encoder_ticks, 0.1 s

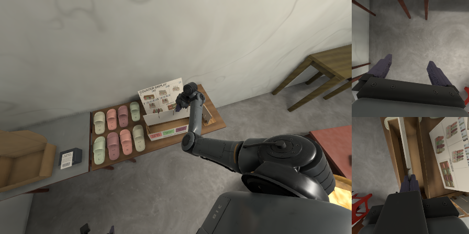R joints 36 -8 67 81 -57 -109 -58, 510 -415 1064, 20 31 -93, 84 -55 0, 6. L joints -29 7 0 133 31 -83 120, 326 328 1067, 35 14 -93, -48 -82 -30, 94. Torso joints 669. Base. Head -49 60. Camera 204 -50 1785, 33 -37 -87, -75 -66 0
2459,1959,2811,2968,1398,805,1389,6,1719,2129,2043,3563,2406,1101,3418,94,669,0,0,2048,1495,2733

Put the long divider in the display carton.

2463,1962,2831,2959,1399,806,1374,0,1719,2129,2043,3563,2406,1101,3418,94,669,0,0,2048,1496,2733
